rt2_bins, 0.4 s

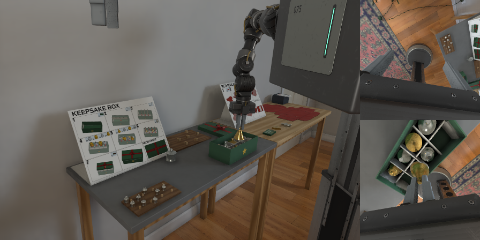R 91 -506 152, 0 0 -100, -100 -6 0, 10. L 570 117 573, 1 0 -100, 0 -100 0, 110. Base. Camera 484 585 546, -9 -95 -31, -100 9 3

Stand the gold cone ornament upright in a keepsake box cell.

0 80 88 127 128 128 128 255 128 128 128 128 128 128 0 128 128 128
